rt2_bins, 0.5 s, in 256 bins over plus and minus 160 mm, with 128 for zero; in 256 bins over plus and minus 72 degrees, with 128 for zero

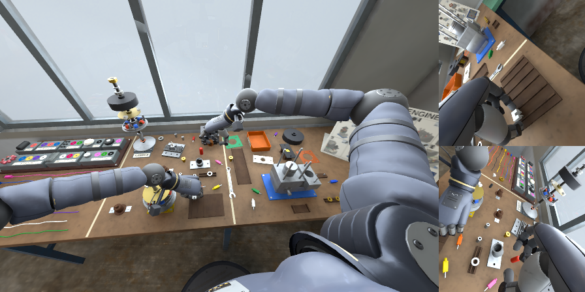R 520 -189 973, 0 0 -100, 56 83 0, 20, tips 17 22 106, 17 72 108, 6 43 74, -10 40 66, -21 39 60. L 428 -53 803, 16 -7 -98, 38 92 0, 11, tips 15 -28 124, 16 -65 125, 6 -44 74, -10 -40 66, -21 -39 60. Base. Head -24 45. Camera 125 -33 1389, 65 -29 -71, -41 -91 0

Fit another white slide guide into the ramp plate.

0 128 128 128 128 128 128 200 128 128 128 128 128 128 128 128 128 128 128 128 128 128 128 128 128 128 128 128 128 249 128 126 128 129 133 128 128 128 128 128 128 128 128 128 128 128 128 128 128 128
